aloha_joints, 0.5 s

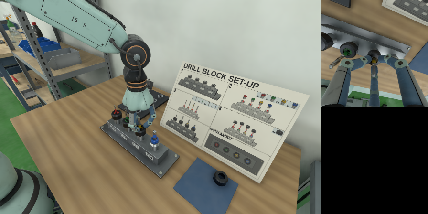R joints 31 8 108 6 56 67, 358 -212 117, -1 1 -100, -19 -98 0, 20, tips 0 -17 147, 16 9 147, -16 9 147. Torso joints 226. Base. Camera 107 -513 481, 62 51 -59, 65 -76 1
[0.535, 0.145, 1.890, 0.106, 0.972, 1.171, 0.14, 0.000, -0.017, 0.147, 0.016, 0.009, 0.147, -0.016, 0.009, 0.147, 0.226, 0.000, 0.000, 0.000]

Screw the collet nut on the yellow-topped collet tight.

[0.535, 0.145, 1.892, 0.108, 0.968, 0.066, 0.14, 0.000, -0.017, 0.147, 0.016, 0.009, 0.147, -0.015, 0.009, 0.146, 0.226, 0.000, 0.000, 0.000]
